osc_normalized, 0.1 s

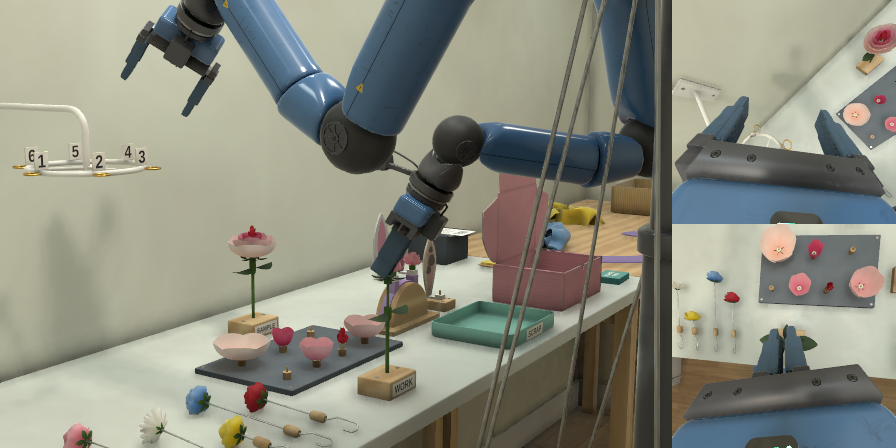R 340 -29 978, 49 9 -87, 17 -98 0, 11. L 648 118 1246, 68 -14 -72, -67 -52 -53, 94. Base. Camera -385 1310 1296, 51 -84 -16, -86 -52 0

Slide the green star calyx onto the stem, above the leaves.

[0.001, 0.000, -0.014, 0.000, 0.000, 0.000, 0.78, 0.000, 0.000, 0.000, 0.000, 0.000, 0.000, -1.00, 0.000, 0.000, 0.000]
